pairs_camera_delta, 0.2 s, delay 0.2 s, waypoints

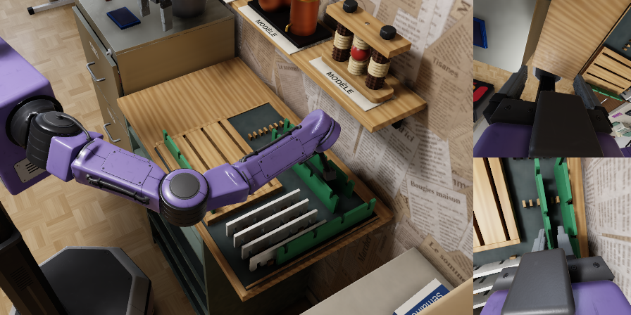R 179 -7 1250, 0 25 97, 83 -54 14, 24. L -228 -394 1356, 0 67 74, 69 53 -49, 94. Base. Camera 1019, 0 -67 -74

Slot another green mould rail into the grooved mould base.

R: position x=-1 y=+2 z=+3 rotation rx=-1.0 ry=-0.7 rz=+0.7 | L: position x=+0 y=+0 z=+0 | base forward=+0 left=+0 turn_left=+0.0
